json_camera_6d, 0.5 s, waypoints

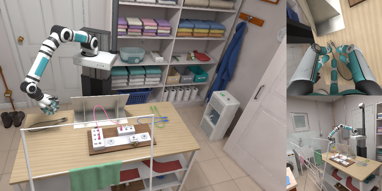R -628 100 1348, 26 59 76, -78 60 -19, 30, tips 0 -23 146, 21 -7 146, 13 18 146, -13 18 146, -22 -7 146. Base. Camera 1096, 12 -81 -57
{"arm": {"position": [-0.628, 0.100, 1.348], "rotation": [0.566, 0.547, -0.616, -0.781, 0.595, -0.188], "gripper": 0.030, "thumb": [0.000, -0.023, 0.146], "index": [0.021, -0.007, 0.146], "middle": [0.013, 0.018, 0.146], "ring": [-0.013, 0.018, 0.146], "little": [-0.022, -0.007, 0.146]}, "base": [0.000, 0.000, 0.000]}

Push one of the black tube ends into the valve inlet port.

{"arm": {"position": [-0.653, 0.149, 1.406], "rotation": [0.632, 0.511, -0.582, -0.715, 0.674, -0.185], "gripper": 0.030, "thumb": [0.000, -0.023, 0.147], "index": [0.021, -0.007, 0.146], "middle": [0.014, 0.019, 0.146], "ring": [-0.013, 0.017, 0.146], "little": [-0.021, -0.006, 0.146]}, "base": [0.000, 0.000, 0.000]}
